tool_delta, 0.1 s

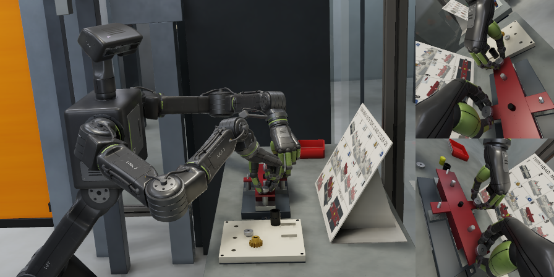R 119 614 1566, 0 100 0, 84 0 54, 16, tips 15 31 124, 24 63 126, 6 61 125, -9 40 61, -20 39 55. L 182 614 1687, 0 100 2, -22 -2 98, 16, tips 15 -32 124, 24 -63 125, 6 -63 125, -10 -40 61, -21 -40 55. Base. Camera 703, -2 28 96, 100 7 0

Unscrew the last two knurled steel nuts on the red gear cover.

R500501500499500456485t503519494i498489497m500493497r500501497l500500498 L501500500501500456485t502482494i498509497m500508497r500500498l500500498 B500500500
